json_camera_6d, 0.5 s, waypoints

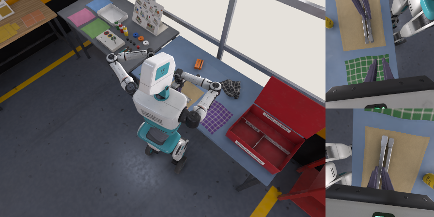R 143 -143 1719, 8 48 87, 71 -64 29, 13. L -37 -285 1732, 23 59 77, -71 65 -29, 18. Base. Camera 1489, -8 -48 -87
{"right": {"position": [0.143, -0.143, 1.719], "rotation": [-0.697, -0.599, 0.395, 0.713, -0.638, 0.291], "gripper": 0.013}, "left": {"position": [-0.037, -0.285, 1.732], "rotation": [0.668, 0.482, -0.566, -0.708, 0.646, -0.286], "gripper": 0.018}, "base": [0.000, 0.000, 0.000]}

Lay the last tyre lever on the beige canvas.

{"right": {"position": [0.144, -0.133, 1.737], "rotation": [-0.703, -0.594, 0.391, 0.707, -0.643, 0.295], "gripper": 0.000}, "left": {"position": [-0.036, -0.285, 1.732], "rotation": [0.668, 0.482, -0.566, -0.708, 0.645, -0.286], "gripper": 0.018}, "base": [0.000, 0.000, 0.000]}
